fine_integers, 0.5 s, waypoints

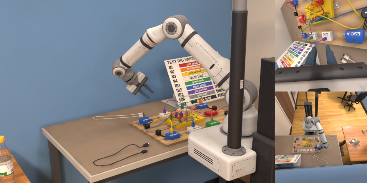R 561 161 985, -3 -71 -70, 5 70 -71, 24. Base. Camera -1082 1056 1576, 85 -43 -29, -46 -89 -3
56098,16129,98536,-870,-28846,12087,2376,0,0,0

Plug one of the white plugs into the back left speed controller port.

61615,18301,96155,6975,-24874,10853,2376,12,0,4
